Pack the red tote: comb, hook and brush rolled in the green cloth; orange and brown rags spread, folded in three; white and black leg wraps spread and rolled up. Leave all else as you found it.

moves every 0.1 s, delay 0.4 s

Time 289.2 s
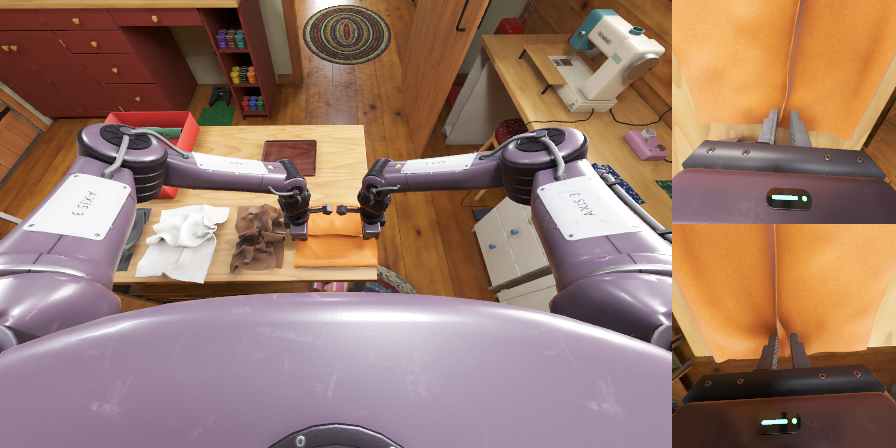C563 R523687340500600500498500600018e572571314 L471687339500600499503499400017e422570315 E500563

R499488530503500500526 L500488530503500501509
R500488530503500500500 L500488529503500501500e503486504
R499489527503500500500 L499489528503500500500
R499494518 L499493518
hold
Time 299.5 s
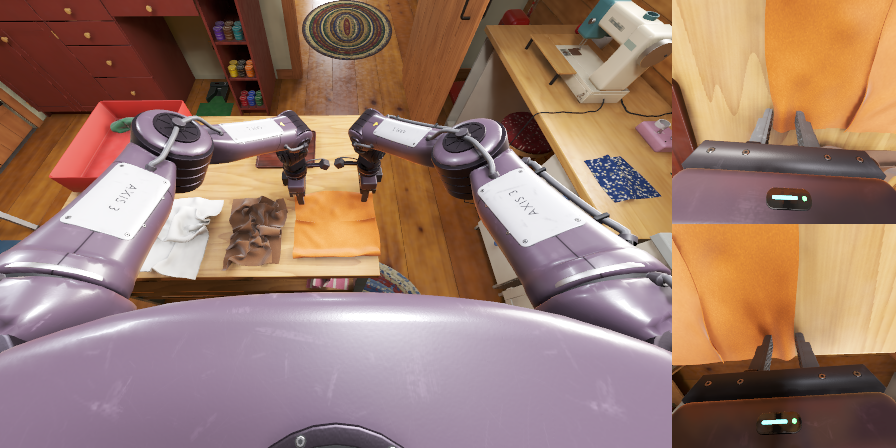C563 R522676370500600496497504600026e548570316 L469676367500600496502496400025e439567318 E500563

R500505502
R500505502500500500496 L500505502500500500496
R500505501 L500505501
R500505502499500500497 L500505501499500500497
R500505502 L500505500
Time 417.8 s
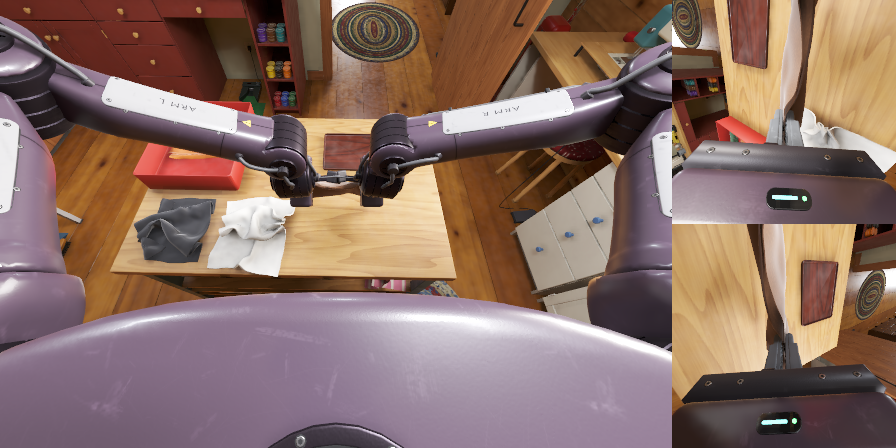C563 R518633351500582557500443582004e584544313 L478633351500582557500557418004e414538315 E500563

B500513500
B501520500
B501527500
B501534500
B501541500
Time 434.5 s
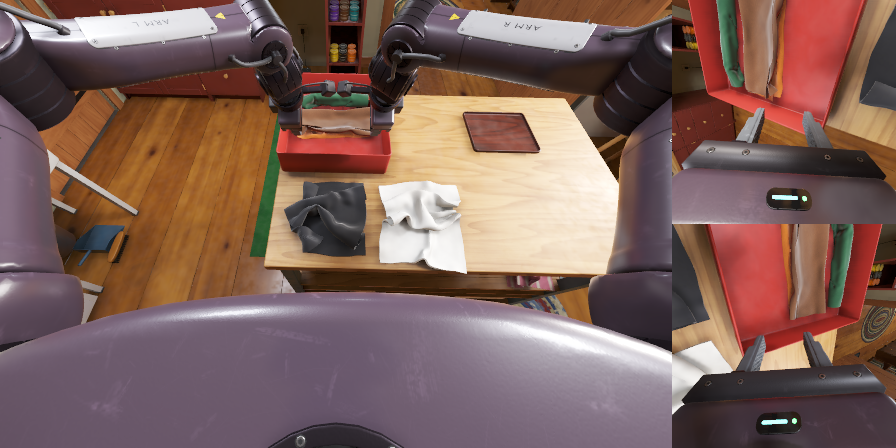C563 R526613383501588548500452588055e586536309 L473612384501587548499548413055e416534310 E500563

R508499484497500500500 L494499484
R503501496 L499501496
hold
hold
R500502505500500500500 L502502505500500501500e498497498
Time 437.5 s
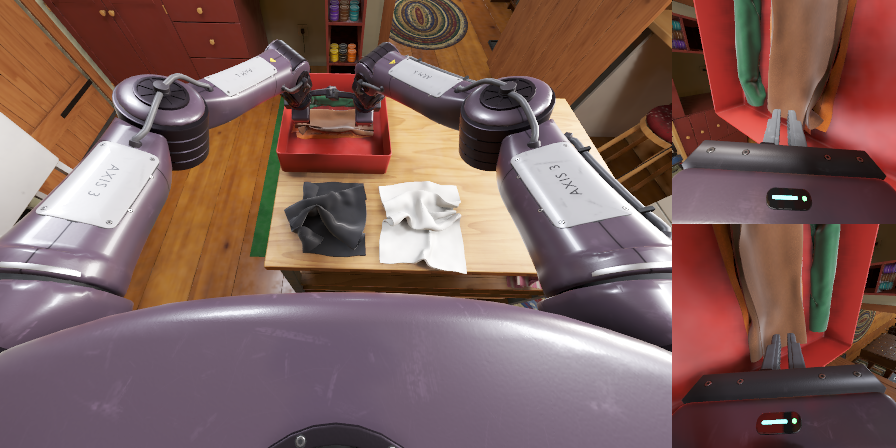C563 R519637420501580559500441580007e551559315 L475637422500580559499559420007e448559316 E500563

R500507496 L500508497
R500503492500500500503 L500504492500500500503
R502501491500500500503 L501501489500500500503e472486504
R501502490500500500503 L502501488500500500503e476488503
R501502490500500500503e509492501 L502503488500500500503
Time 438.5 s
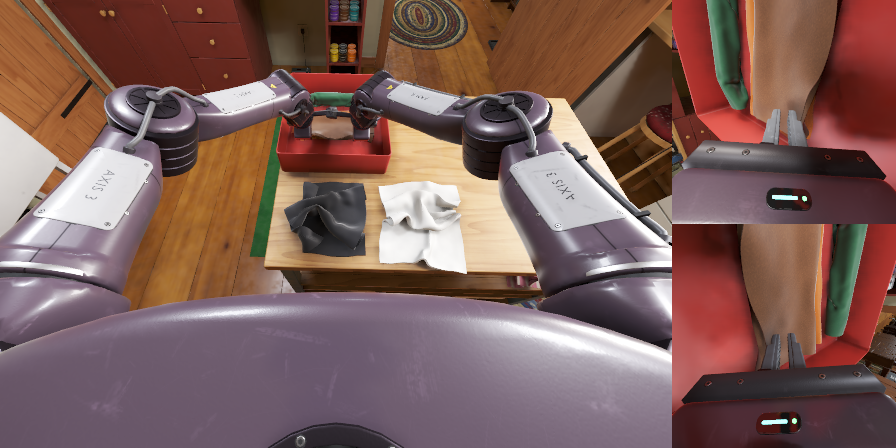C563 R518644415501579562500438579010e557560315 L475644415501578562499562422010e439559316 E500563

R501499490 L500499491
R501497491499500500504 L501497492499500500504
R502486494497500500500 L502486495497500500500
R503473498495500501506 L502474498495500500506
R503467497494500501500 L500467497494500501500
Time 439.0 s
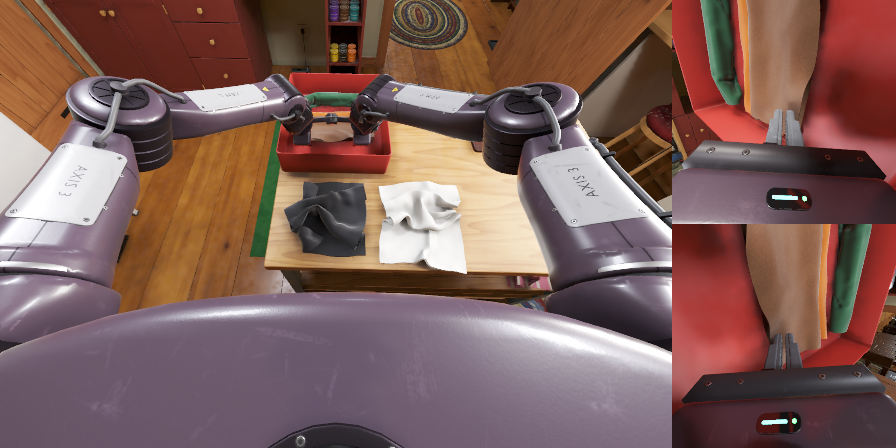C563 R518644409501579562500438579005e564558315 L475643409501578562499562422005e432556316 E500563

R504468493494500500503 L501467494493500501503
R506469489494500500500 L501469490493500500500
R507470485493500500503e505478498 L501471486494500500503
R509473480493500500500e508478497 L500473481494500500500
R509476477494500500503e510480496 L500476477494500500503
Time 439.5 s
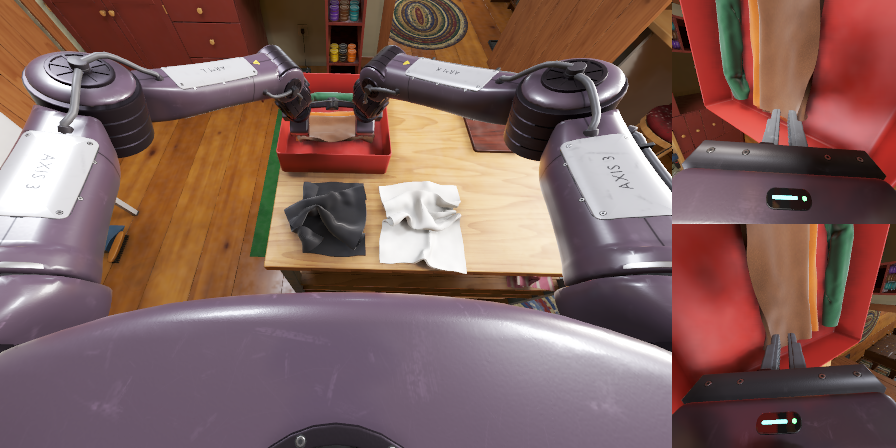C563 R519629405500583555501445583014e568549315 L475629406500583555499555417014e430547316 E500563

R511481474494500500500 L500480473494500500500e482483493
R512485473494500500500 L500484473494500500500
R508493483496500500500 L501491484496500500500
L501499495
R501503502
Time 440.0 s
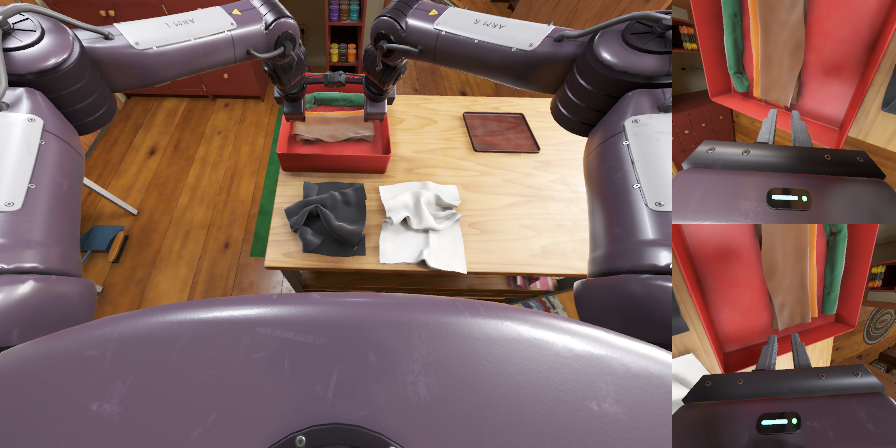C563 R523614394500589545501455589020e577538313 L475614394501589546499546411020e424537314 E500563

hold
hold
L502501501 B500494500
B500484500
B500473500
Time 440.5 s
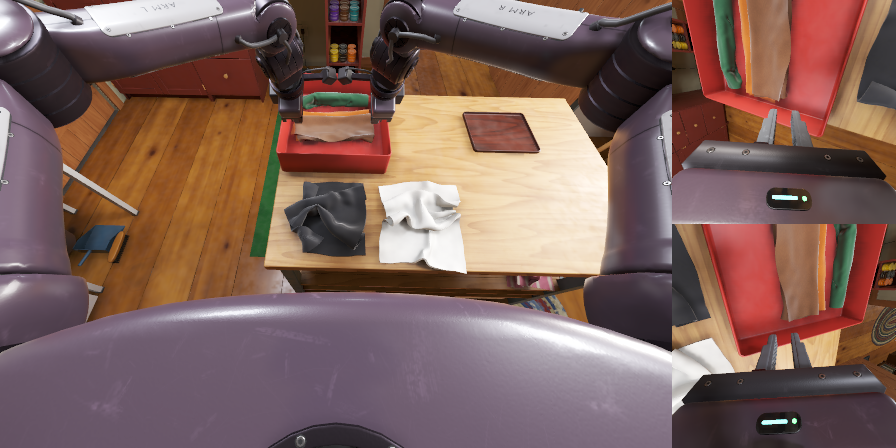C563 R525612389500591542501458591020e580537311 L474612389501590543499543410020e422535313 E500563

B500463500
B500454500
B499447500
B499442500
B499439501
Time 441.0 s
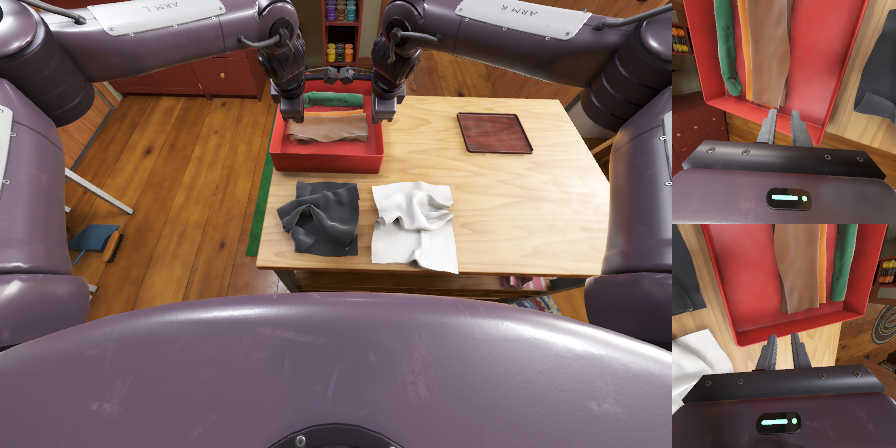C563 R526612389500591542500458591020e582537311 L476612389501590543499543410020e424535313 E500563

B500438501
B500440500
B499443500
B499447500
B500453498
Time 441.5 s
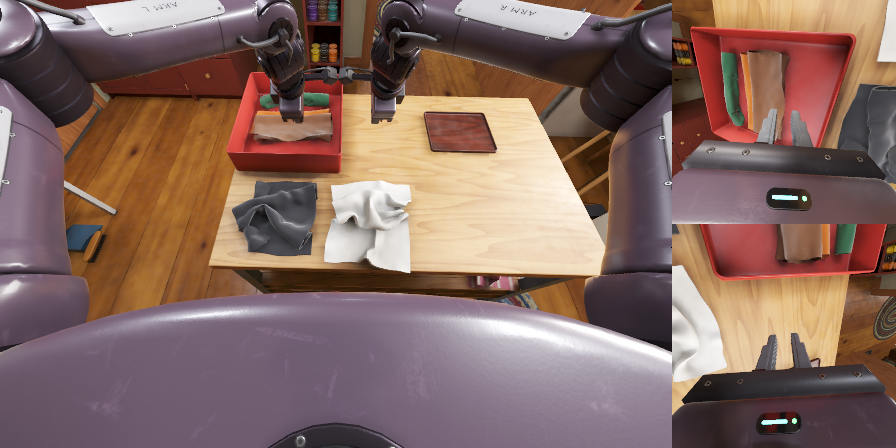C563 R525612389500591542501458591020e580537312 L475611389501590543499543410020e422535313 E500563

L496506505499500500500 B501461498
B500473500
B500484501
hold
hold
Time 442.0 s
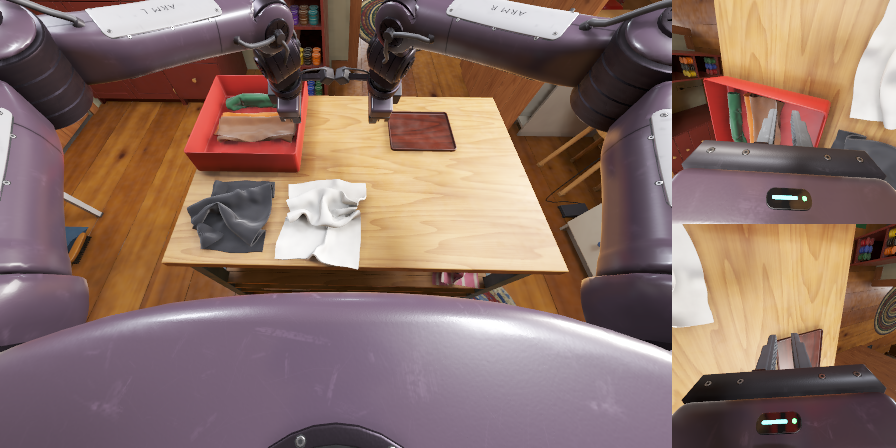C563 R522612392499590543501457590020e572538317 L471611392500590543499543410020e417537317 E500563

hold
hold
hold
hold
hold
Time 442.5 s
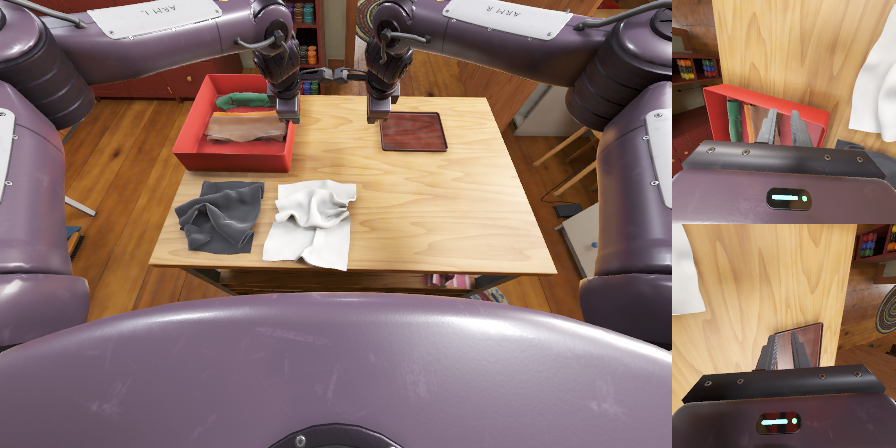C563 R522612392500590543500457590020e575538315 L472612392500590543499543410020e420537316 E500563

hold
R499501501
L500501502
R500502501 L500502501
R498502496498500500500 L499502496498500500500
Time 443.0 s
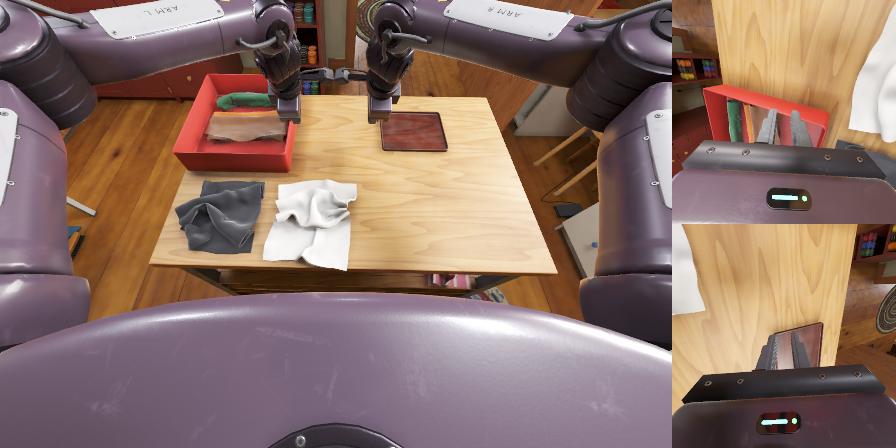C563 R522612391500591542501458591020e574538315 L472612391500591542499542409020e419537316 E500563

R496502490496500500504 L497503490496500500504
R493503483494500500500 L494503483494500500500
R491504478493500500507 L492504477493500500507
R491506476492500500500 L491506475492500500500
R491509475491500500510e501492498 L491509475491500500510e483495492
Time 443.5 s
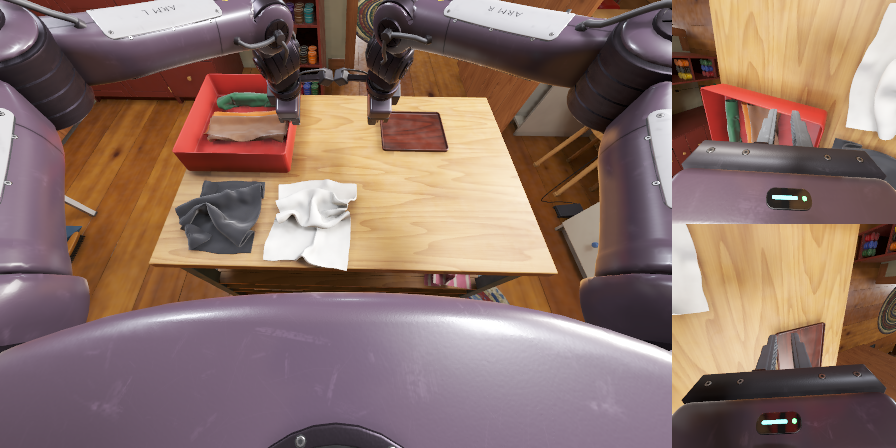C563 R521612389500592540501460592020e574538315 L471612389500592540499540408020e418536315 E500563

R491512476491500500500e498488498 L491512476491500500500e486490492
R491514477491500500503e497489499 L491514476491500500503e488487492
R491517478491500500500e496492499 L491517478491499500500e487493493
R491520480491500500503e495494500 L491520481491499500503
R492524484491500500500e492496501 L492524483491500500500
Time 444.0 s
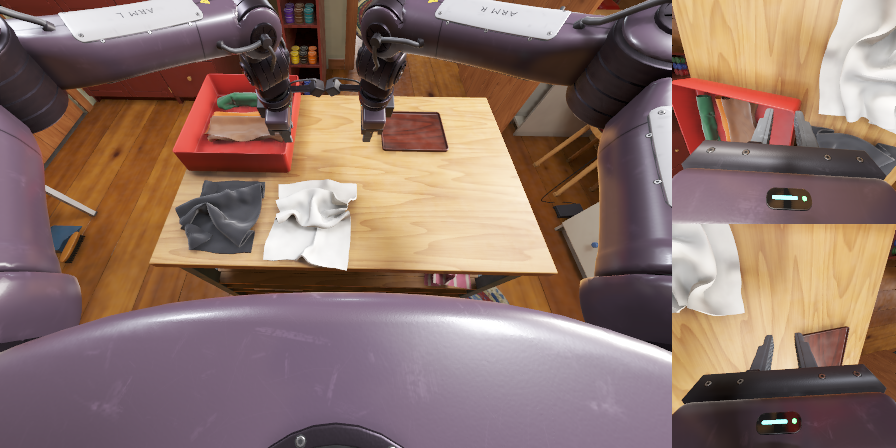C563 R517615375500597526501474597030e573536315 L466615375500597526498526403030e412535313 E500563

R493526488491500500500e492498501 L492525487492500500500
R494527491492500500500e493505502 L492527490491500500500
R495528492492500500505e493510503 L494528492491500500505
R496527495492500500500 L496527496492500500500
R497525498492500500500 L496525498493500500500
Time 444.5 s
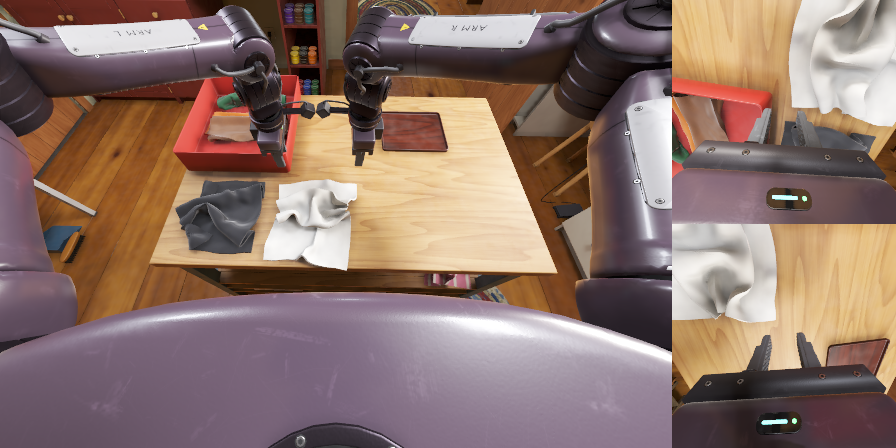C563 R512626364500600510501490600036e566535317 L461626364500599511499511401036e410537312 E500563

R498520500494500500500 L497520499494500500500
R499515501496500500500 L498515501496500500500
R500508501
hold
hold
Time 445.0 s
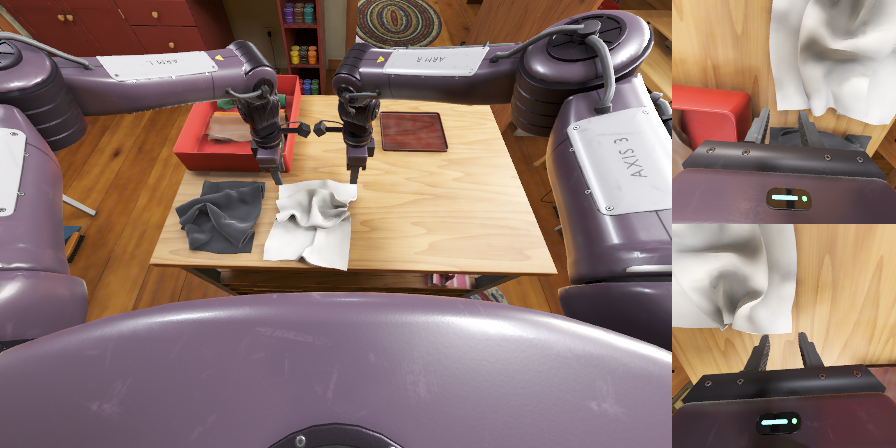C563 R510639361500600496501504600041e559543318 L458639360500600496499496400041e414544314 E500563

R500502502
hold
hold
L500502502
R499503502 L500502502
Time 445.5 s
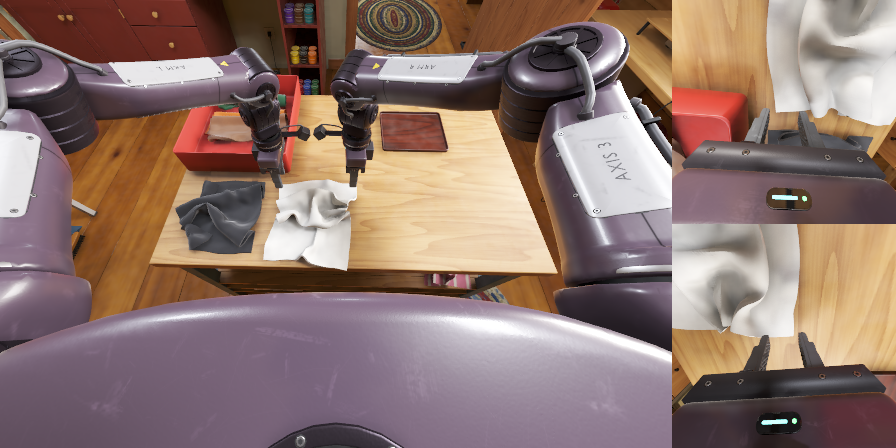C563 R510641361500600494501506600041e558544319 L458641360500600495499495400041e414545315 E500563

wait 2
L501503502
R500506502 L501506502
R500510502 L501510502
R499512502 L502512502
R499512502 L502512502
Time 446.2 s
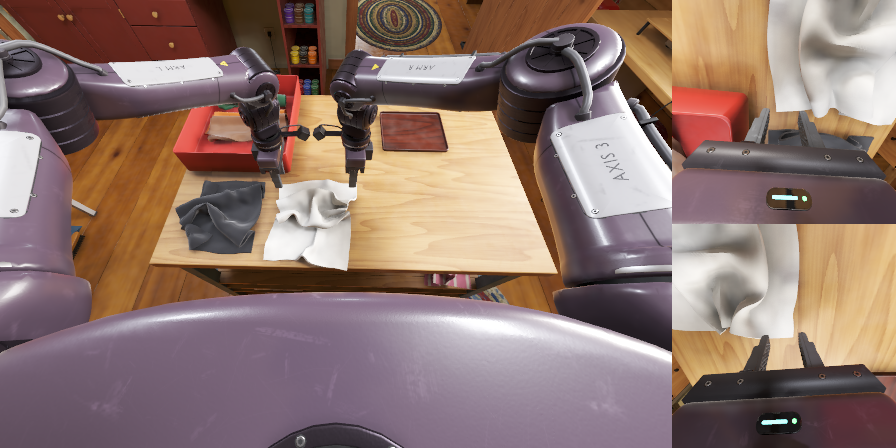C563 R509641361500600494501506600041e557544319 L458641361500600495499495400041e414545315 E500563

R500512502 L502512501
R500512501 L502512501
R499512501 L502511502
R500512502 L502511502
R500512502 L501512502
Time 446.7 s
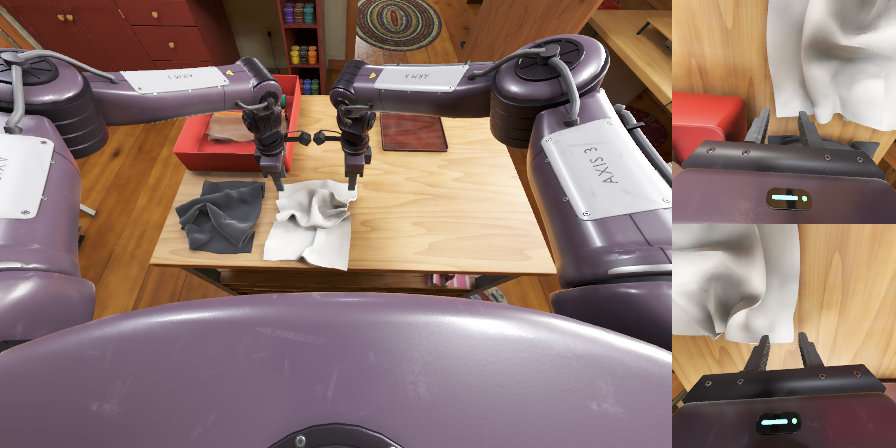C563 R509646361500600494501506600041e556548319 L458646361500600495499495400041e416548315 E500563

R499512502 L501511502
R499508502 L501507502
R500504502500500500496 L501504502500500500496
hold
R500504503500500500493 L501504502499500500493
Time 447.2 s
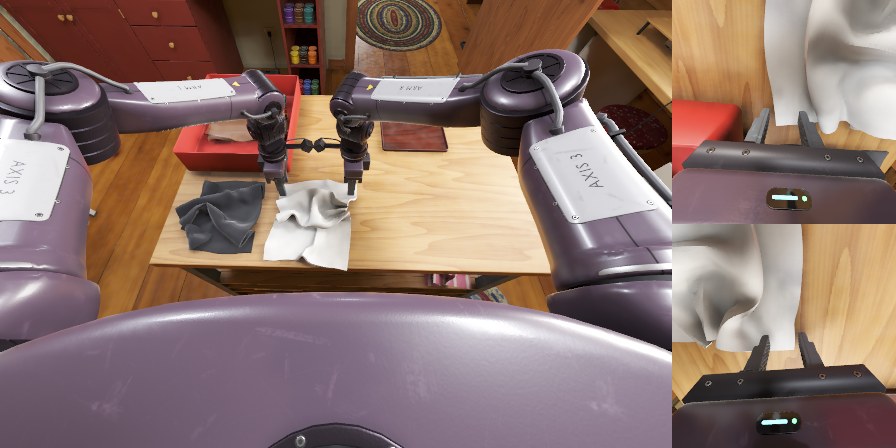C563 R509651361500600494501506600041e555551319 L459651361500600495499495400041e417551316 E500563

R500504504500501500494 L501504503
R500504504500501500493
R500504504 L501504504499500500493
R500504504500500500493
R500504504 L500504504499500500493
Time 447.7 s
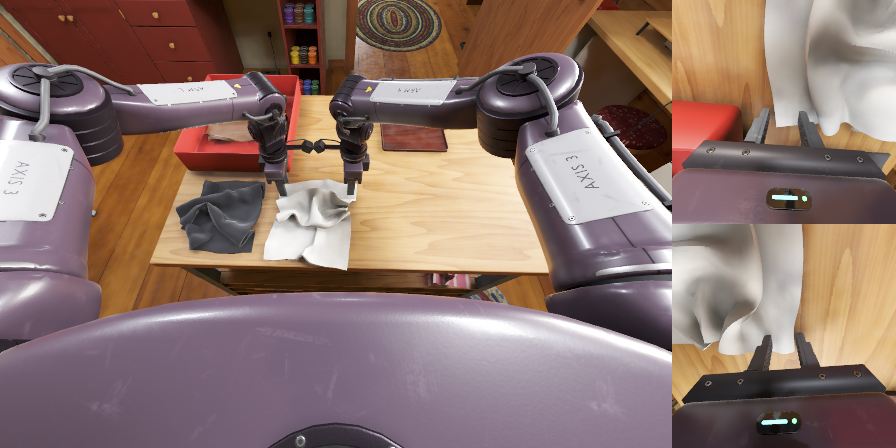C563 R509651362500600495501505600031e554551320 L459651361500600495499495400034e418551317 E500563

R500504504500500500494
R500504504 L500504503499500500494
R501504504500500500495 L501504503
R501504504 L501504503500501500495
R501504504500500500497 L501504504
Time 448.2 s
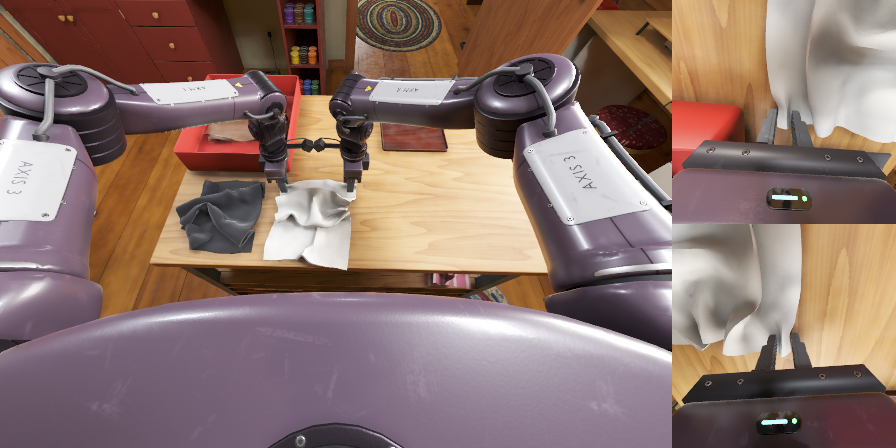C563 R509651362500600494501506600015e554552320 L459651362500600495500495400020e418551317 E500563

R500505504 L500504504499500500497
R500505504500500500497 L500504503
L500504503500500500497
R501504504 L500504504
hold
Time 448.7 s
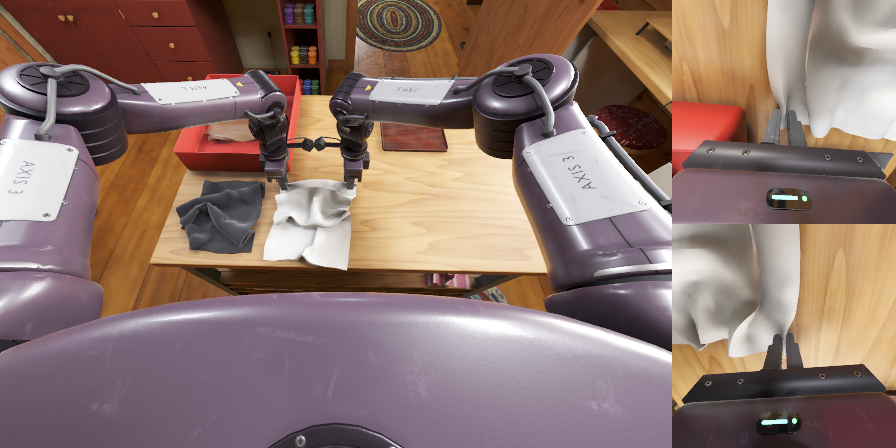C563 R509651363500600495501505600004e553552320 L459651363500600494499494400005e419551317 E500563

hold
R500504502500500500504
L500504502500500500504
hold
hold
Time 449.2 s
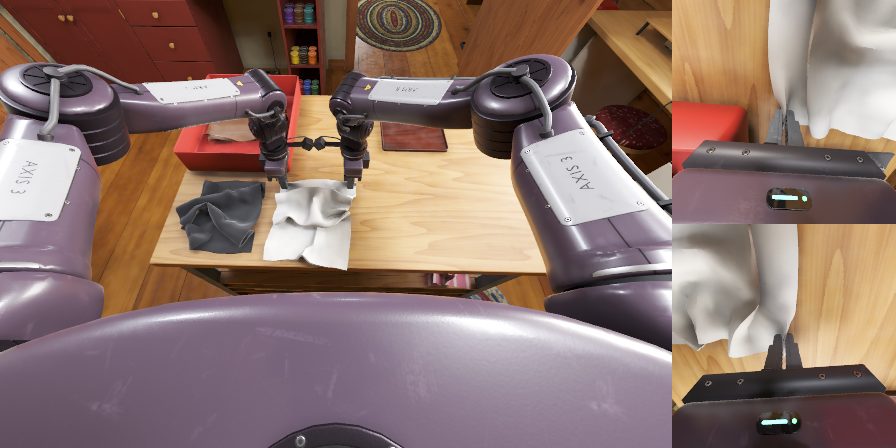C563 R509651363500600495501505600004e553552319 L459651363500600494499494400004e419552317 E500563

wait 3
R501501502 L501501502
R501497502501500500500 L501497501501499501500
R502492501502500500500 L502491501502499500500
R502487500503500500500 L503486500503500500500
R503482500504500500500 L503482500504500500500e483482493
R503479500505500500500e520477497 L503479500505500500500e484480493
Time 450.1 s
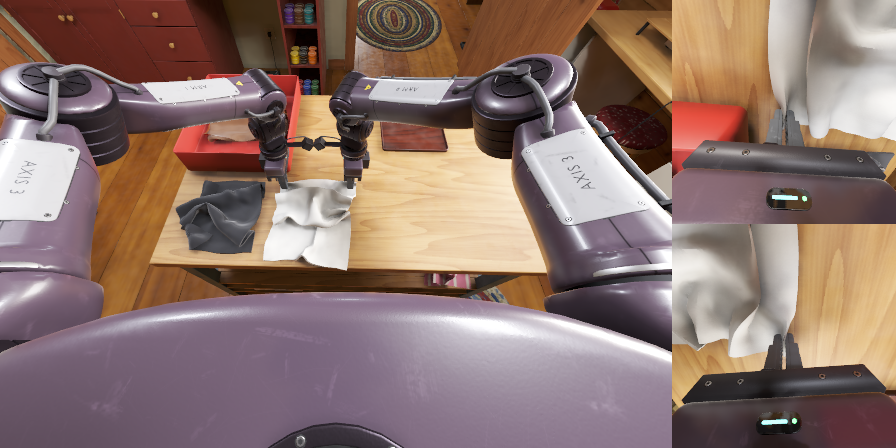C563 R509651363500600495501505600005e554551319 L459651363500600495499495400004e419551317 E500563

R504474501505501500500 L504474501505500500500
R505471501506501500500 L505470502506500500500
R505468501507500500500 L505468501507500500500
R505463502507500500500 L505463502508500500500
R506462503508500499500 L506461503508500500500e489469488
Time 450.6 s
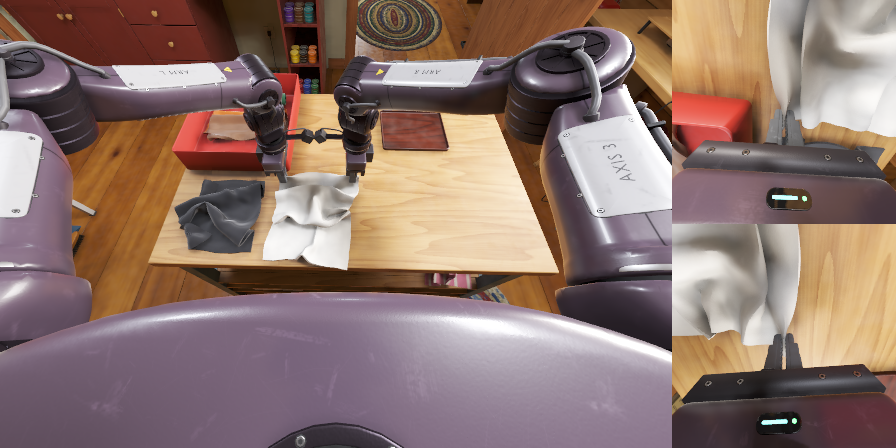C563 R510640362500600503501497600005e562542318 L461640362500600503499503400004e413543314 E500563

R505462504508500500500 L506462504508500501500e493467488
R506462505508500500500 L506463505508500500500e492474488
R506462506508500500500e514468485 L505463506508500500500e493473486
R505462507508500500500e510464483 L505461508508500500500e496469485
R505462508508500500500e511470483 L506461508508500500500e497473486
